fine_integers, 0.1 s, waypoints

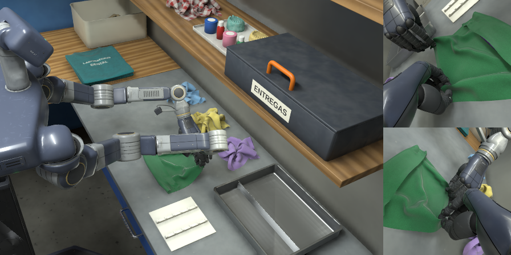R 596 -59 54, 9 2 -100, 7 100 2, 0, tips 16 44 121, 25 51 125, 5 41 122, -13 47 122, -27 49 109. L 603 80 12, 0 0 -100, -5 100 0, 3, tips 17 -46 117, 21 -60 122, 4 -67 123, -13 -69 122, -28 -71 109. Base. Camera 13 -1054 1126, 37 69 -62, 89 -45 4
59619,-5860,5423,1064,30526,302,0,1597,4352,12133,2483,5055,12547,462,4105,12235,-1276,4699,12157,-2734,4861,10936,60306,8010,1200,-790,31381,-59,257,1704,-4572,11700,2075,-6005,12199,409,-6653,12282,-1294,-6924,12156,-2765,-7146,10946,0,0,0

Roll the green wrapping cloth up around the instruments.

59578,-5859,5467,1068,30522,304,0,1901,6353,11110,1904,3463,11793,499,3838,12044,-1276,4692,12158,-2723,4900,10935,60159,8102,746,-804,31417,6,90,1798,-5275,11491,2078,-5149,12033,401,-5572,12203,-1294,-6124,12156,-2765,-6346,10946,40,-58,1
